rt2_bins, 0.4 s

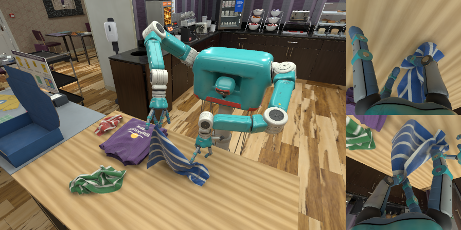R 570 -161 1094, 35 17 -92, 7 98 21, 0, tips 0 -7 125, 75 0 122, 0 5 127, -75 0 122. L 443 18 884, 0 0 -100, 24 97 0, 26, tips 0 20 123, 92 0 112, 0 -19 123, -96 0 108. Base. Camera 1112 249 1590, -71 -44 -55, -51 86 -2

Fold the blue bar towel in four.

0 128 128 128 128 128 128 255 128 128 128 128 128 128 128 128 128 128 128 128 138 116 123 128 128 141 202 128 128 128 128 128 128 128 128 128 128 128 128 128 128 128
